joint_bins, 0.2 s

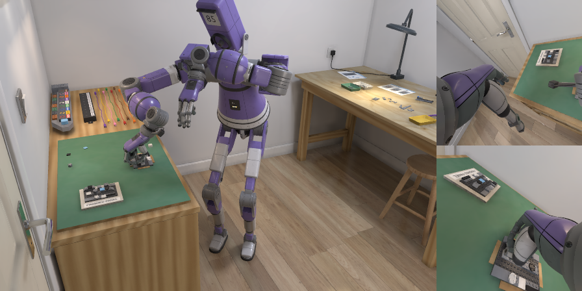R joints 102 51 -83 106 40 -97 108, 548 -269 19, 2 0 -100, 59 -80 1, 0, tips 18 40 104, 20 50 105, 7 45 63, -10 42 56. L joints 132 16 -78 99 66 -98 79, 529 -38 251, 0 0 -100, -100 0 0, 96, tips 15 12 123, 21 -106 124, 4 -106 125, -13 -107 122. Torso joints 365. Base. Camera 1662 457 766, -84 -28 -46, -31 95 0

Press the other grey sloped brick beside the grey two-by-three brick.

133 131 133 136 133 119 126 0 127 115 134 126 142 133 128 128 133 128 127 131 129 129 129 132 129 127 130 255 128 128 128 128 128 128 128 128 128 128 128 128 128 128 128 128
